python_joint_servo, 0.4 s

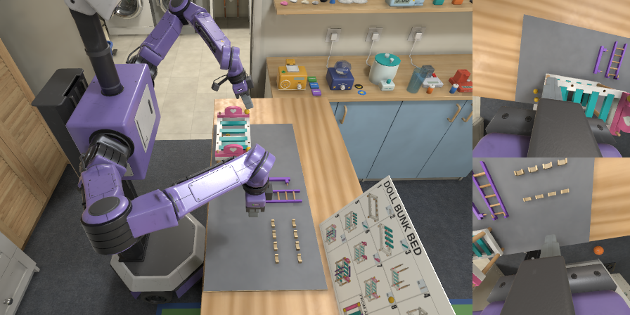R joints 137 62 47 106 -39 -103 67, 479 -320 191, 0 0 -100, 0 -100 0, 0. L joints 138 44 55 119 -55 -80 90, 484 152 218, 34 0 -94, 0 -100 0, 0. Torso joints 703. Base. Camera 434 -801 926, 0 69 -72, 100 -1 -1
right.servo_j([2.389, 1.081, 0.826, 1.854, -0.673, -1.790, 1.176])
right.gripper.move(0.000)
left.servo_j([2.416, 0.763, 0.958, 2.080, -0.966, -1.401, 1.564])
left.gripper.move(0.000)
torso.move(0.703)
base.move(0.000, 0.000, 0.000)

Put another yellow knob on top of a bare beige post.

right.servo_j([2.389, 1.082, 0.825, 1.855, -0.673, -1.790, 1.176])
left.servo_j([2.443, 0.777, 0.961, 2.071, -0.914, -1.421, 1.568])
left.gripper.move(0.034)
